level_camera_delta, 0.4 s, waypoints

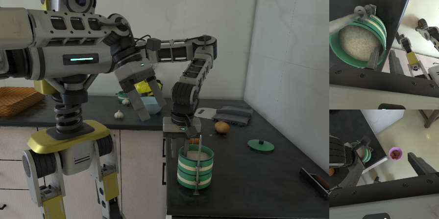R -22 184 582, 47 87 -16, -31 0 -95, 110. L 60 373 707, 0 99 16, -100 0 -2, 25. Base. Camera 478, 1 31 95, 100 -3 0

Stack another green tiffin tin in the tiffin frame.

R500500500500500500500 L500493500500500500501 B500500500
